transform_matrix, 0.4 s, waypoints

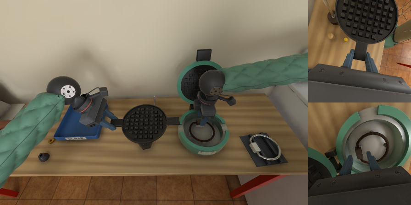R 612 105 69, 0 0 -100, -100 1 0, 42. L 551 474 144, 0 -47 -88, -100 0 0, 32. Camera 243 274 601, 67 6 -74, 1 -100 -7
right matrix: -0.006 -1.000 0.001 0.612 -1.000 0.006 0.002 0.105 -0.002 -0.001 -1.000 0.069; gripper: 0.042
left matrix: 0.001 -1.000 0.000 0.551 -0.882 -0.001 -0.470 0.474 0.470 0.000 -0.882 0.144; gripper: 0.032

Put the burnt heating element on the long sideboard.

right matrix: -0.006 -1.000 0.000 0.613 -1.000 0.006 0.001 0.105 -0.001 0.000 -1.000 0.041
left matrix: 0.000 -1.000 0.000 0.551 -0.878 0.000 -0.479 0.473 0.479 0.000 -0.878 0.145; gripper: 0.022
